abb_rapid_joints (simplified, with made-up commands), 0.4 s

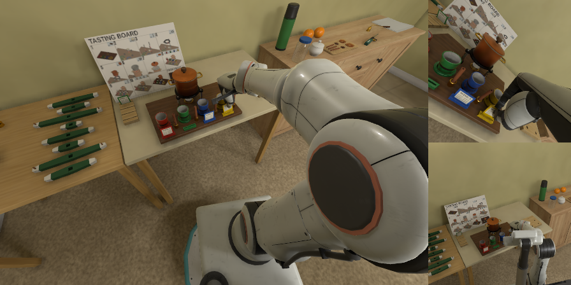R joints 5 -10 130 14 17 -40, 580 -17 94, 17 -13 -98, 97 21 14, 0, tips 21 56 176, 23 75 178, 9 64 89, -14 61 80, -31 59 72. Torso joints 358. Base. Camera 12 144 614, 57 -10 -82, -17 -99 0
MoveAbsJ [5.1,-10.3,130.1,14.5,17.2,-40.3], v10, fine, tool0;
g_MoveTo 0.0;
Set_thumb [21.2,56.2,175.7];
Set_index [23.4,74.6,178.0];
Set_middle [9.2,64.0,89.3];
Set_ring [-14.3,61.2,79.7];
Set_little [-30.9,59.0,72.4];
Set_torso [358.4];
Set_base [0.0,0.0,0.0];

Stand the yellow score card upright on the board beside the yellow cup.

MoveAbsJ [5.0,-10.4,130.0,14.0,17.4,-39.9], v10, fine, tool0;
Set_thumb [24.0,70.0,170.8];
Set_index [25.3,61.1,172.6];
Set_middle [9.2,63.4,89.5];
Set_ring [-14.7,60.9,79.7];
Set_little [-30.1,58.8,73.0];
Set_base [-0.2,0.1,0.0];
